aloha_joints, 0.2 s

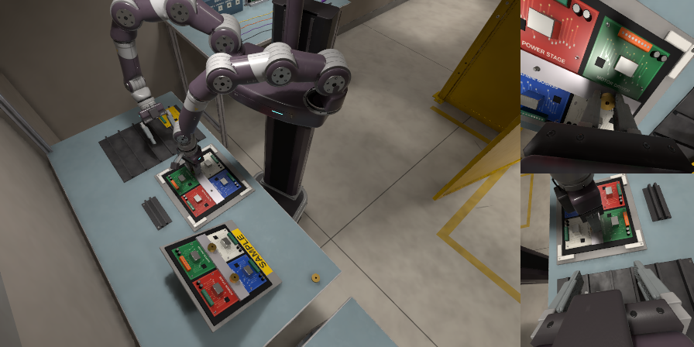R joints 56 51 32 89 -133 -44 10, 312 -356 965, 21 59 -78, 94 -34 0, 94. L joints -53 77 7 68 0 28 -132, 347 -190 887, 0 0 -100, -8 -100 0, 25. Torso joints 894. Base. Camera 787 373 1835, -49 -28 -83, -52 86 1
[-0.922, 1.344, 0.125, 1.188, -0.006, 0.484, -2.296, 0.27, 0.969, 0.889, 0.556, 1.550, -2.319, -0.772, 0.167, 1.00, 0.894, 0.000, 0.000, 0.000]

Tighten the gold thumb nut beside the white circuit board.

[-0.923, 1.345, 0.129, 1.175, -0.013, 0.499, -2.783, 0.16, 0.969, 0.887, 0.556, 1.551, -2.319, -0.771, 0.167, 1.00, 0.894, 0.000, 0.000, 0.000]
